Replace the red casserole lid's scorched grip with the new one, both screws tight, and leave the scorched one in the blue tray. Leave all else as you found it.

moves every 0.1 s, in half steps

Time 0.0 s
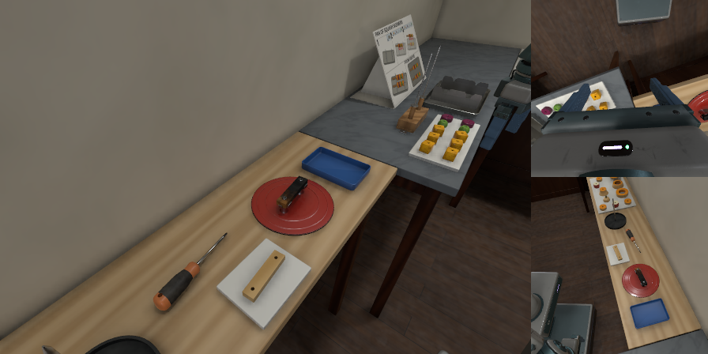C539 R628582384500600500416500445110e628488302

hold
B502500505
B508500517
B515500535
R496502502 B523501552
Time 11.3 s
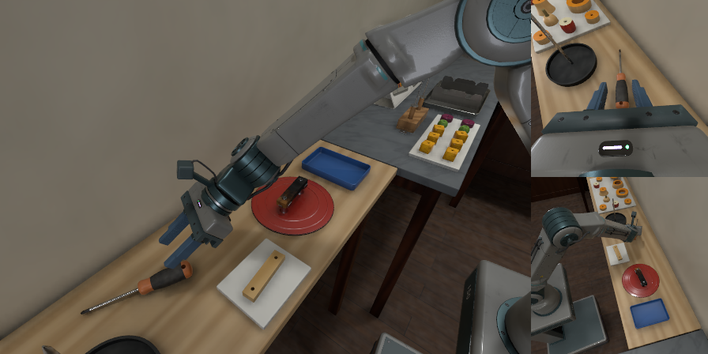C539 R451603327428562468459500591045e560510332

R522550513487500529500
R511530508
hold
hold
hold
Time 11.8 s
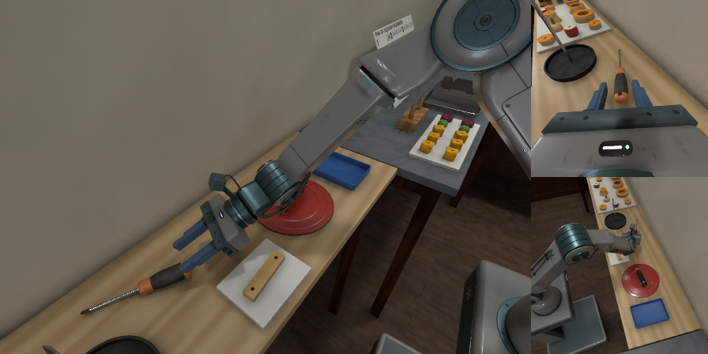C539 R455610329419547464459500591045e562516342

hold
R478524491498502501500
R455548482
R450558480500502500500
R463546485
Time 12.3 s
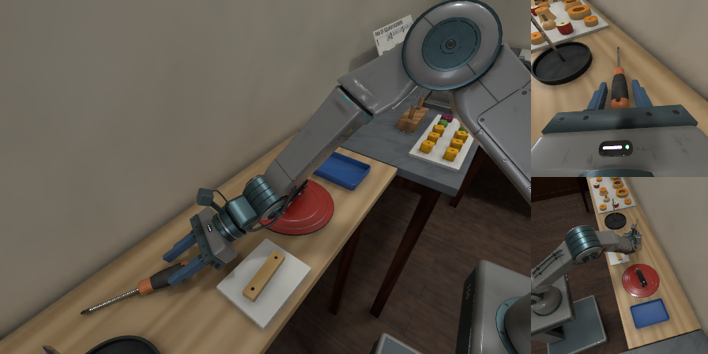C539 R448618327419547464460500592045e554523344

R482524491
hold
hold
R501500502500500500460
R501502502500500500460
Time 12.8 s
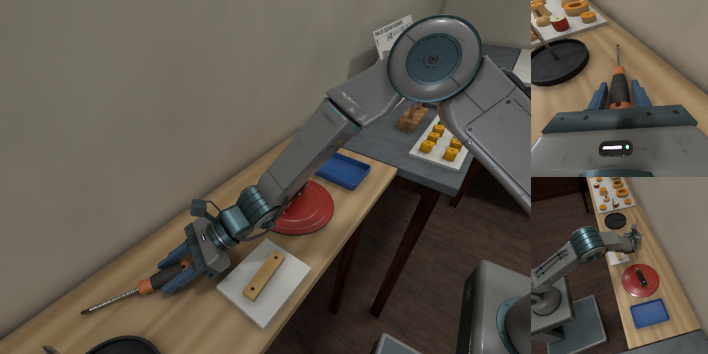C539 R446621325419547465460500592044e552526344

R500500500500500500467
hold
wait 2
R513468509
R529432519503500496500
R541400524506502486500
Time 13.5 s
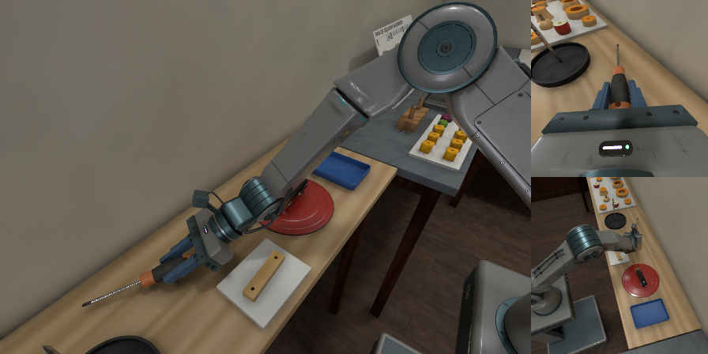C539 R449614327419548465460500592033e556521343

R546392524510502475500e559400426
R555392529513502467500e554402397
R565396537515502463500
R578410548517504458500
R587424557519504453500
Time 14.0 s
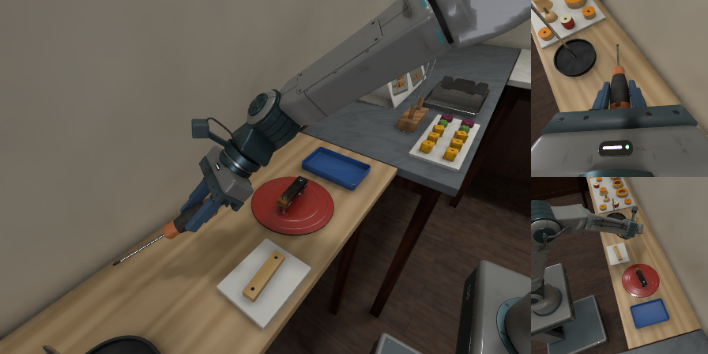C539 R462590335433569472462500592033e570499320

R589436558520504450500
R586442560520506450500
R581450560520506450500
R578454557520506450500
R572458556519504448500
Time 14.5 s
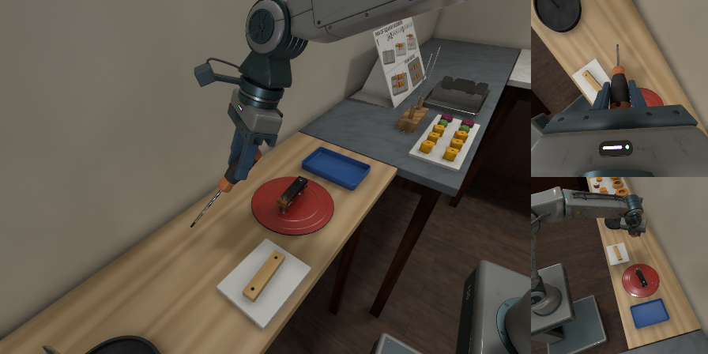C539 R484574350468594488466500594033e574494310

R567462554519504448500
R563468554517504449500
R560474553517504449500
R558482554517504449500
R555490551516504452500
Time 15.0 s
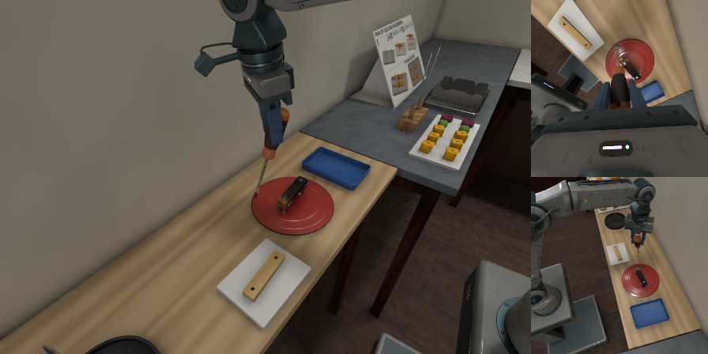C539 R502565365517598505469500595033e565499312

R546504544513504460500
R538520537509502469500
R524520521506500481500
R511510508
hold
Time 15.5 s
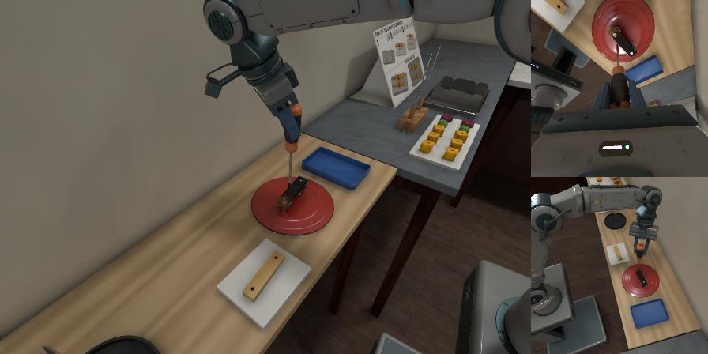C539 R510568373539591512471500596033e559503314

hold
R488512495
R481524489
R482528487
R489526492
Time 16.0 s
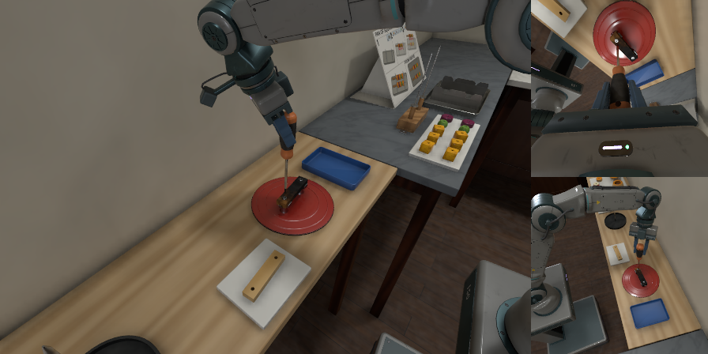C539 R508572371539591512471500596033e557504313

R496520497
R500518500500492500500
R500510500500456500500
R500508500500414500500
R501508502500392500500
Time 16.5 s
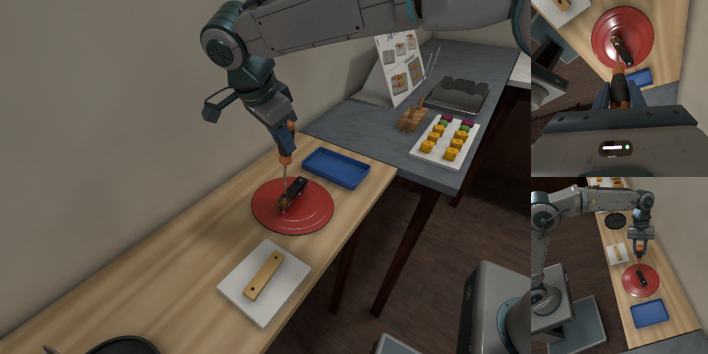C539 R507575370533591524443499582033e561501310

R501508502499388498500
R501508502497388499500
R500508500499386498500
R500508500498386496500
R500508500498396496500
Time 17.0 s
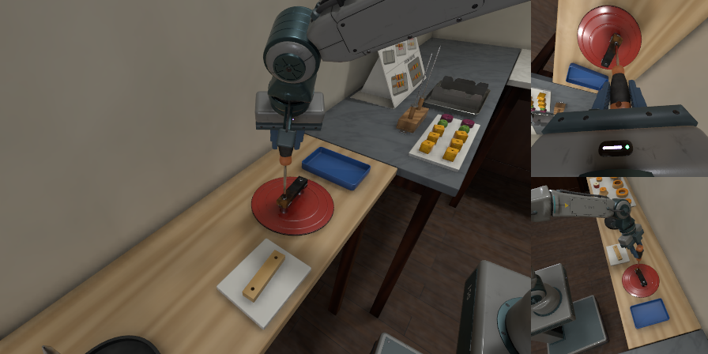C539 R507575370496591542400498494033e582490305

R500508500498434496500
R500508500500474496500
hold
hold
R503494501
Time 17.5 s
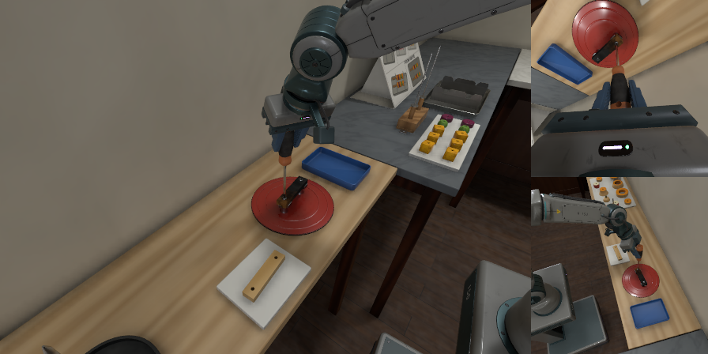C539 R507575370484591539406499466032e587489305

R505480506
R525472532498502496500
R544474561
R554486578500504500500
R551494575500504500500
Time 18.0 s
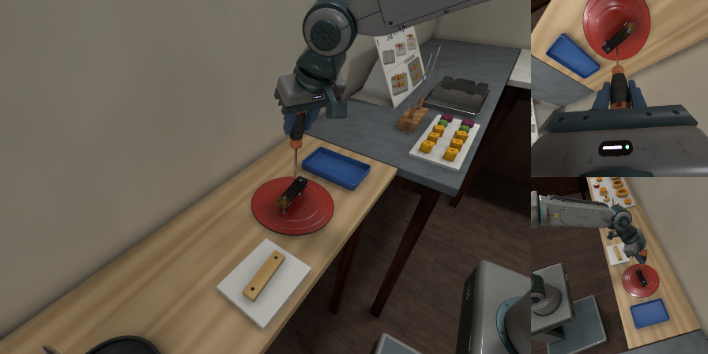C539 R513570379486591539406500466032e589488306

R532500547500504500500
hold
hold
R499498498
R500502500
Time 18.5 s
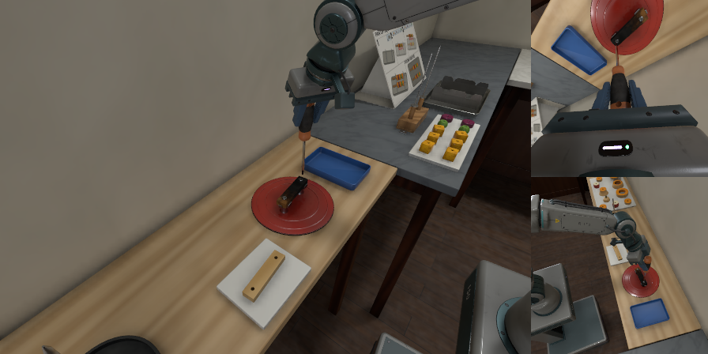C539 R519570387487591539405500469032e590489308

R498514501498498501500
R496526502496498502500
R497528504496498502500
R500522500498494501500
R501512497498464501500
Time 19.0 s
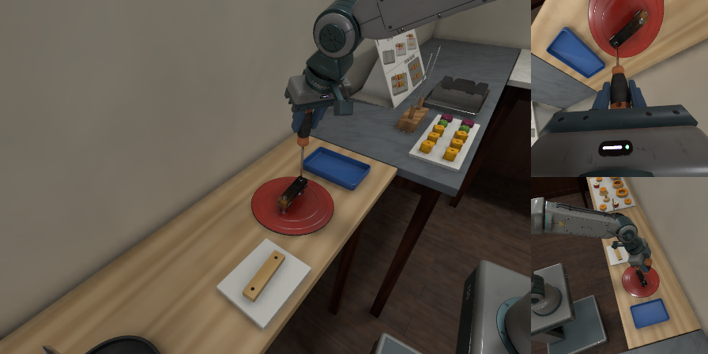C539 R518574387485592537406498466032e589489309

R499514498497432499500
R499514498496416497500
R499514498500412496500
R499514498500410496500
R502514499500406496500
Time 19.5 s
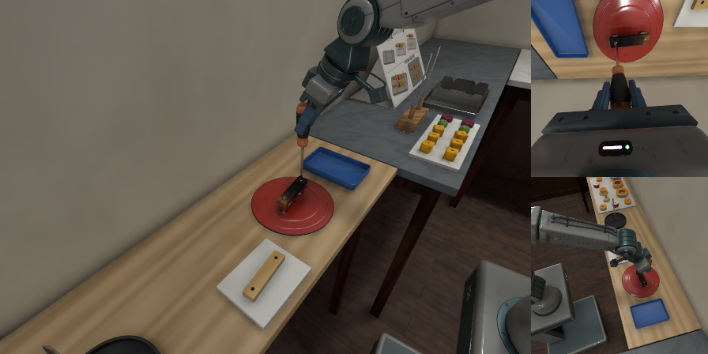C539 R518574387464591518450498414032e594489314

R502514499500400496500e504516561
R502514499500394496500
R500514500501388497500
R501514502501414497500
R500514500504458498500
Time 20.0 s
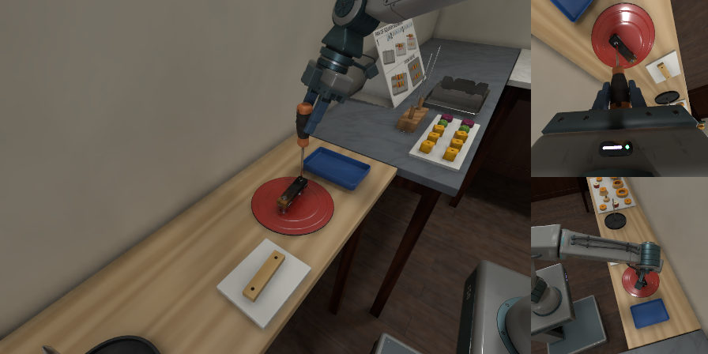C539 R518574387463591483535497406032e593495330

R500514500504488498500
hold
hold
R501508502
R501496502
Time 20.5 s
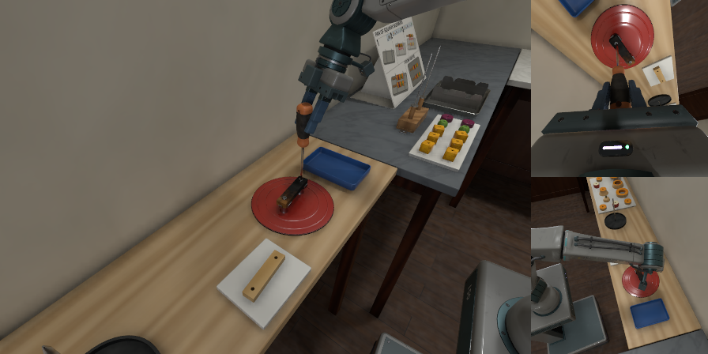C539 R518574386464591482540498408032e593495331

R501490502502526499500
R498486501501566502500
R500486500501592502500
R501490502501600502500
R501492502501598502500
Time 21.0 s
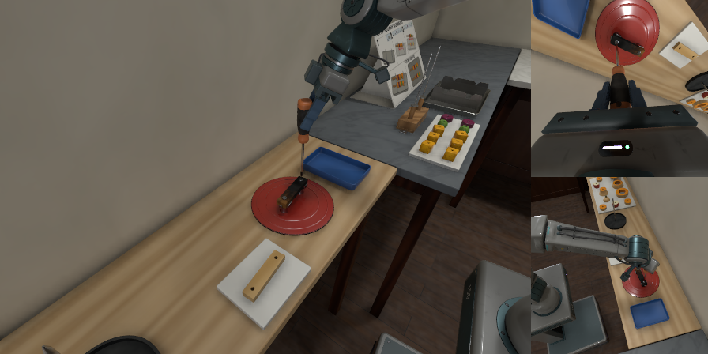C539 R518572387460592505483498401032e595490319

R502490499501594502500
R502490499501590502500
R501492502501588502500
R501494502503582501500
R500494500503556501500
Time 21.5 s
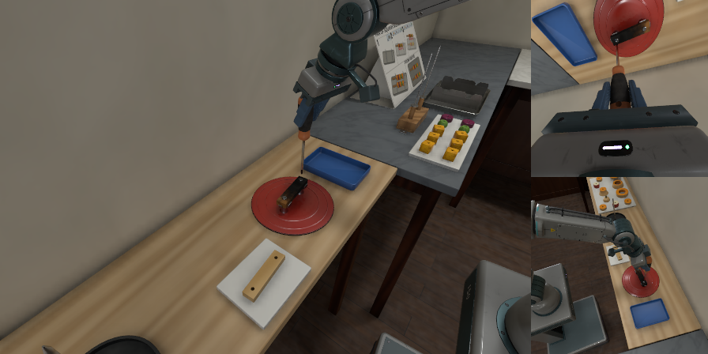C539 R519570387473591531422499438032e594488309

hold
hold
hold
R499516498
R500530496
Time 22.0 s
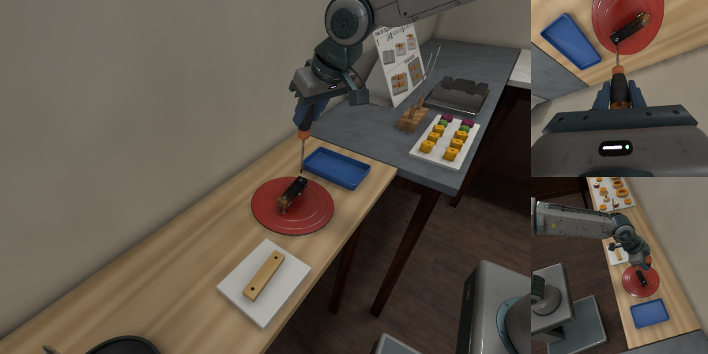C539 R518570387479591536412499452032e593488309

R501532497501500502500
R501522497501496502500
R500510500500468500500
R499508498497438499500
R500508500497420499500
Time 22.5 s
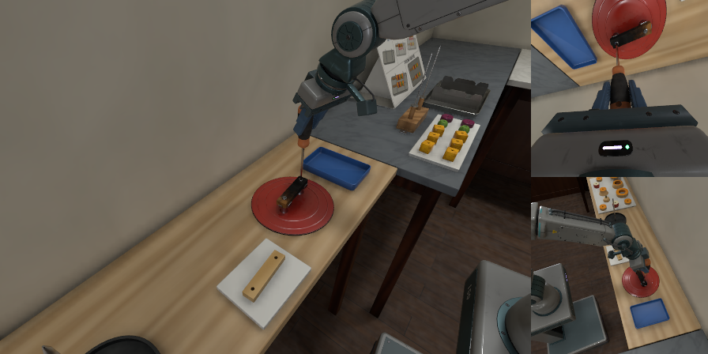C539 R519574387471590531425499434032e594488310

R499508498499416498500
R497506499499414498500
R497506499499408498500
R497506499499398498500
R497506499500394500500
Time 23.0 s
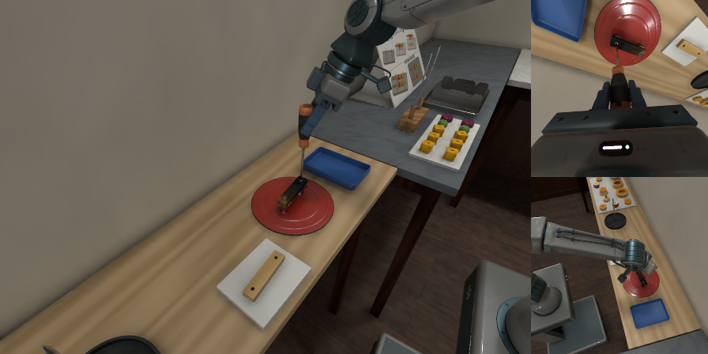C539 R519575387458591500496498400032e596491321

R499506498500398500500
R500506500500432500500
R499506498500472500500
R499506498501494502500
hold
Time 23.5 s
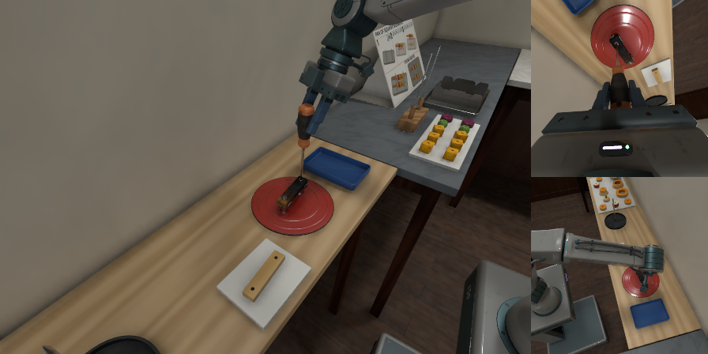C539 R519574387463591480544499410032e594495332

hold
R498492501
R494476496500496500500
R472454480502480499500
R447446461502460499500
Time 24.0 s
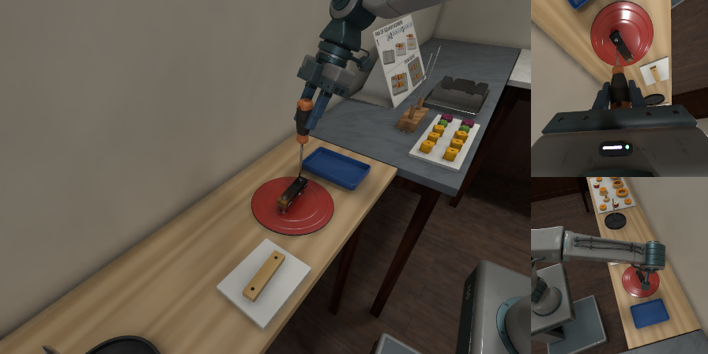C539 R517570385464591478549499413032e593495332

R420460439504440496500
R405480427507428492500
R400492416511426490500
R403500412513428491500
R410502409517428494500
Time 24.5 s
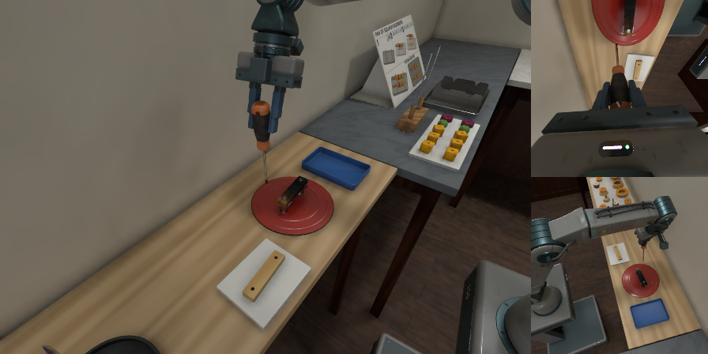C539 R493564366487594470590499457032e575503336

R415502406521428496500
R423504400526426498500
R429508394531424500500
R437514393535420507500
R445518394538416513500
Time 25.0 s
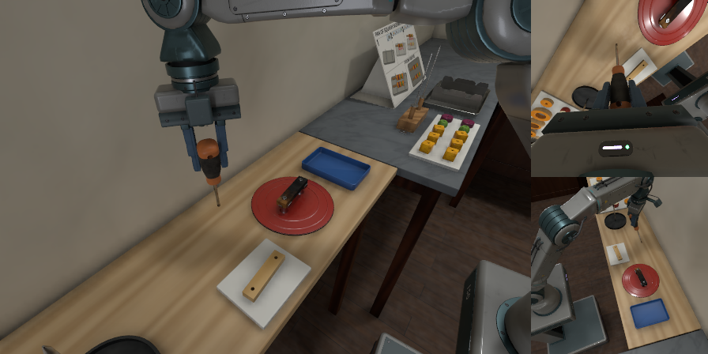C539 R475566342503599488598499518032e558508326

R458522402539414521500
R466530414541414529500
R473538433537414538500e557454471
R475546450533412544500
R471558477526412552500
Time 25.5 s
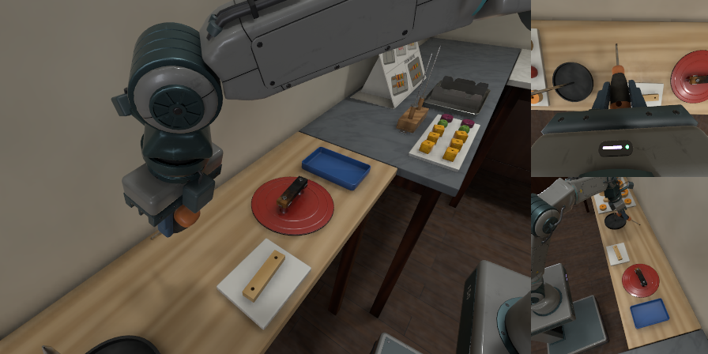C539 R463576319469593518550500587032e567499315

R462568495519412560500
R446580513509414563500e509528585
R436590525500418563500e477570632
R441600534492432555500e457600642
R455604540487448546500e449616626
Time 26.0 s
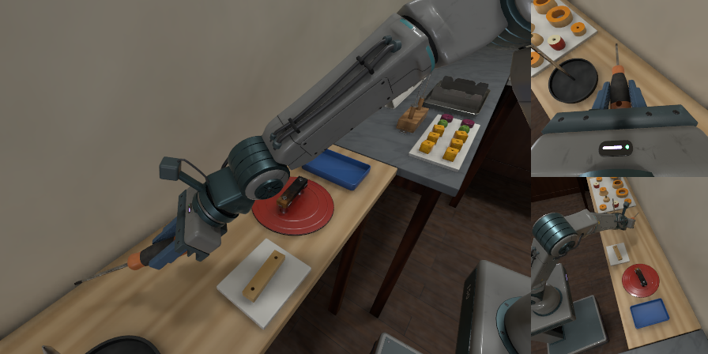C539 R451594320425565488484499599032e567509337

R478606527488462530500e453608593
R491596522491480518500
R497554513
R499518507498498501500
hold
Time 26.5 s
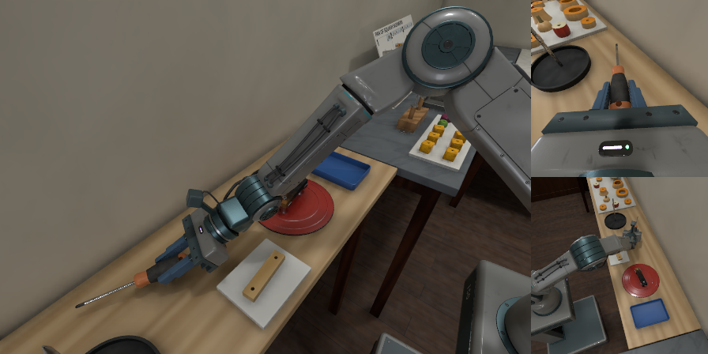C539 R446614325419548466461500592032e559526351

R502500504
hold
R500504500
R503520501501502502500
R503536501e481512494
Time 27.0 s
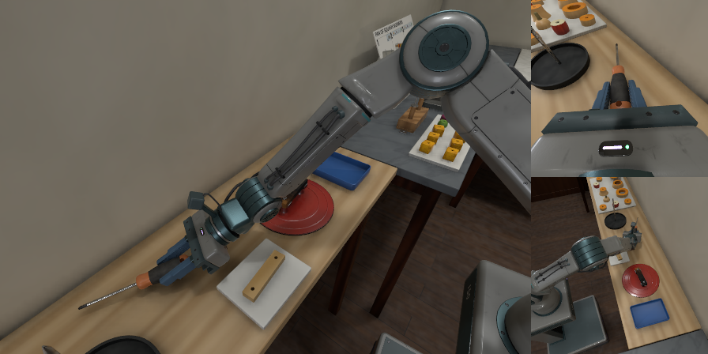C539 R446617326419548467462500592032e558527351

R503532501e480508487
R500514500e487500487
Re494498492
R500500500
hold
hold
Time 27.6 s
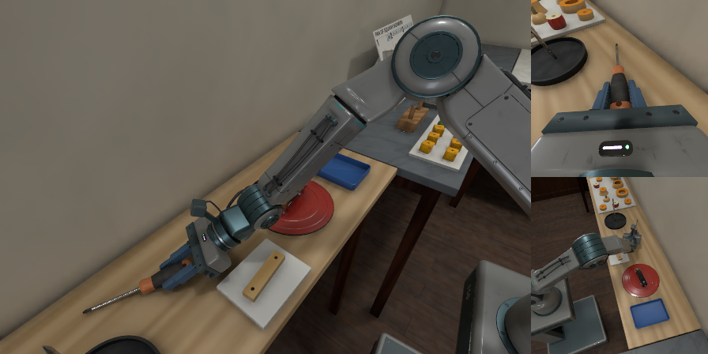C539 R446620326419548467462500593032e555528349

R501500502500500500512
hold
R500500500
hold
R509482504499500498500
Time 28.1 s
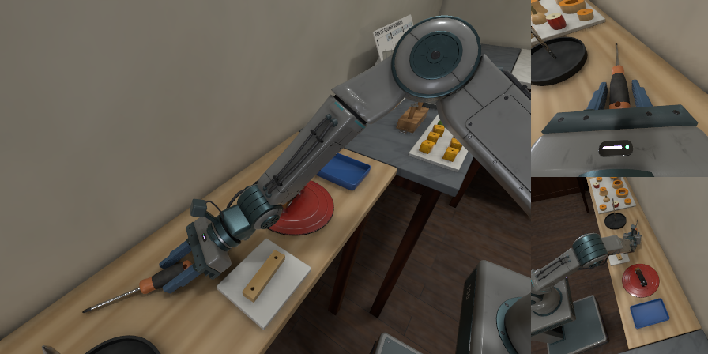C539 R446620326419548467462500593044e555528349

R527450513500502496500
R533440517502514490500e535428458
R523462515504536482500e505414402
R509482513505552475500e480420362
R507486514506558472477
